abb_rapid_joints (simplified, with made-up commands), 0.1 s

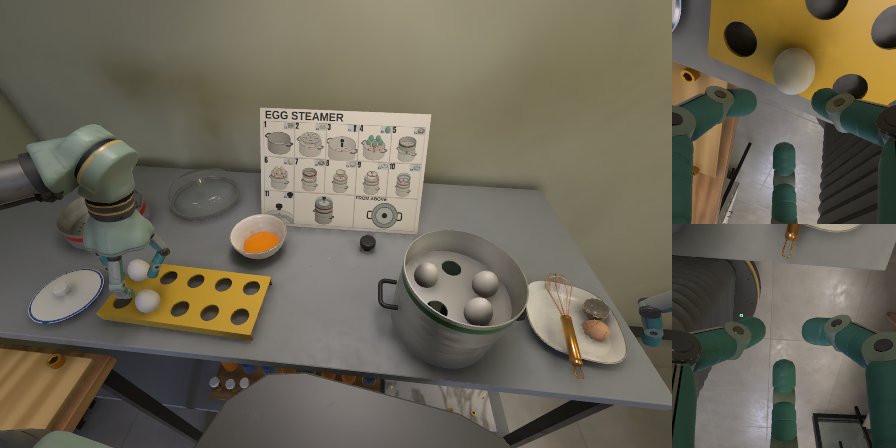R joints 128 71 -114 128 -111 113 -55, 349 -344 217, -1 0 -100, -31 -95 1, 30, tips 0 -23 146, 20 12 146, -20 12 146. L joints 105 80 -108 118 -132 123 -39, 326 462 117, -19 14 -97, 81 -53 -24, 44, tips 0 30 147, 26 -15 147, -26 -15 146. Torso joints 382. Base. Head 14 44. Camera 104 20 570, 70 17 -70, 24 -97 0
T_ROB_R: MoveAbsJ [127.6,70.8,-114.0,127.7,-110.6,113.2,-54.6], v10, fine, tool0;
T_ROB_R: g_MoveTo 30.3;
T_ROB_R: Set_thumb [0.0,-23.5,146.4];
T_ROB_R: Set_index [19.5,11.8,146.3];
T_ROB_R: Set_middle [-20.1,11.6,146.5];
T_ROB_L: MoveAbsJ [104.8,80.3,-108.4,118.0,-132.4,123.4,-39.1], v10, fine, tool0;
T_ROB_L: g_MoveTo 44.5;
T_ROB_L: Set_thumb [0.0,30.4,146.9];
T_ROB_L: Set_index [25.9,-15.3,146.6];
T_ROB_L: Set_middle [-26.3,-15.0,146.2];
Set_torso [381.8];
Set_base [0.0,0.0,0.0];
Set_head [13.9,44.0];

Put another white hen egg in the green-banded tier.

T_ROB_R: g_MoveTo 30.5;
T_ROB_R: Set_thumb [0.0,-23.6,146.1];
T_ROB_R: Set_index [19.6,11.9,146.2];
T_ROB_R: Set_middle [-20.0,12.0,146.8];
T_ROB_L: MoveAbsJ [99.9,79.7,-108.9,116.6,-131.6,116.7,-35.7], v200, fine, tool0;
T_ROB_L: g_MoveTo 49.9;
T_ROB_L: Set_thumb [0.0,32.9,146.8];
T_ROB_L: Set_index [28.5,-16.1,146.6];
T_ROB_L: Set_middle [-28.9,-16.7,146.2];
Set_base [0.0,-0.2,0.0];
